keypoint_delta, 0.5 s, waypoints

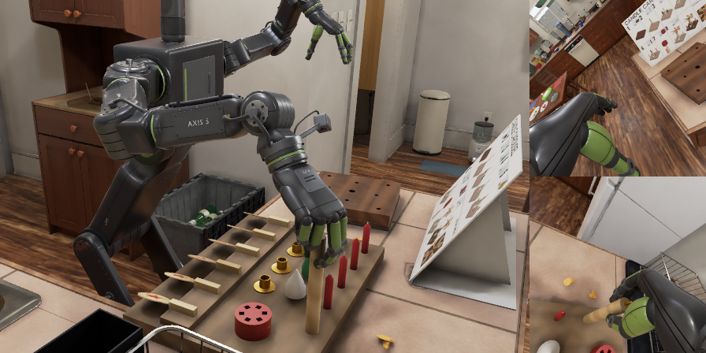R 91 393 680, 0 100 0, 65 0 -76, 14, tips 15 30 124, 23 60 125, 6 58 125, -10 43 56, -22 42 51. L 194 242 1584, 0 100 0, -91 0 41, 96, tips 15 12 123, 21 -106 124, 4 -106 125, -13 -107 122, -28 -104 102. Base. Camera 563, 1 37 93, 100 -3 0

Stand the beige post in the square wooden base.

R500488500509500489491500511t501519494i499491497m499491495r500500500l500500500 L501501500499499500499500500 B500500500
